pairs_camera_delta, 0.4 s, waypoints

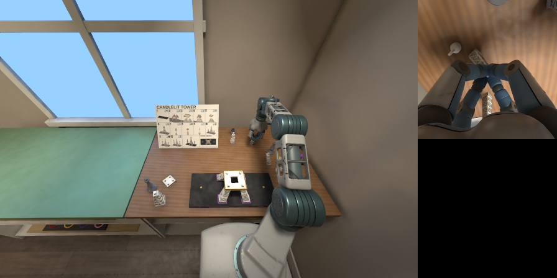R 308 -7 944, 0 71 71, -87 35 -35, 0, tips 0 -8 156, 9 0 157, 0 10 158, -10 0 157. Base. Head 0 45. Camera 753, 0 -71 -71

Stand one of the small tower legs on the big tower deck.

position x=+0 y=-14 z=-14 thumb thumb_x=+0 thumb_y=+34 thumb_z=-27 index index_x=-47 index_y=+0 index_z=-49 middle middle_x=+0 middle_y=-49 middle_z=-50 ring ring_x=+47 ring_y=+0 ring_z=-49 | base forward=+0 left=+0 turn_left=+0.0
